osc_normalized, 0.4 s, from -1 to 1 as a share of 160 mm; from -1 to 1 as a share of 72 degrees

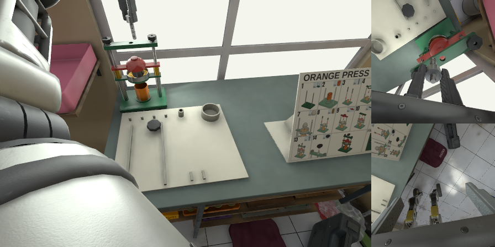R 505 -211 407, 0 0 -100, 0 -100 0, 110. L 446 593 361, 0 -1 -100, -8 100 -1, 26. Base. Head 41 48. Camera 99 52 540, 50 44 -74, 66 -75 0

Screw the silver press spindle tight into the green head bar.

[0.000, 0.000, 0.000, 0.000, 0.000, 0.000, -1.00, 0.001, 0.010, 0.002, 0.002, 0.000, 0.011, 1.00, 0.000, 0.000, 0.000, 0.000, 0.000]
